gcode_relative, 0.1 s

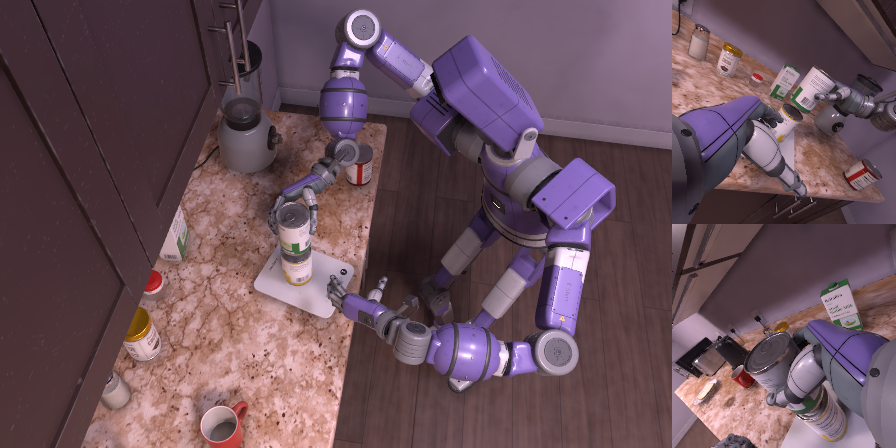R 560 -169 216, 56 73 -38, 79 -61 0, 67, tips 15 5 125, 20 86 125, 3 88 125, -13 88 122. L 496 -2 147, -53 -75 -39, -82 57 0, 96, tips 15 13 123, 21 -106 124, 4 -106 126, -13 -107 122. Camera 963 569 1377, -34 -48 -81, -82 58 0

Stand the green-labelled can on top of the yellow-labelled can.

T1 G91 G1 X0.0 Y-0.1 Z0.0 A0.0 B0.0 C0.0 S51.8
T2 G91 G1 X0.0 Y-0.1 Z0.0
